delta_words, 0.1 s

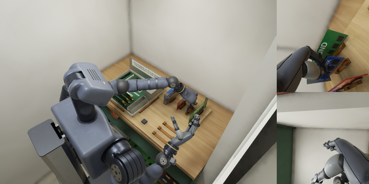R 205 748 548, -2 -68 73, 100 5 8, 96, tips 15 -12 123, 21 106 124, 4 106 125, -13 107 122, -28 104 102. L 330 988 842, 38 86 33, -70 4 71, 0, tips 15 -43 123, 23 -53 125, 6 -52 125, -10 -41 58, -22 -41 53. Base. Camera 1088, -1 72 69, 100 2 0

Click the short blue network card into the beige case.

R right 0i500500500r500500500 L left 10 up 43 near 7 tipaway 0t509451461i495526485m497528479r500499498l500499498 B500500500
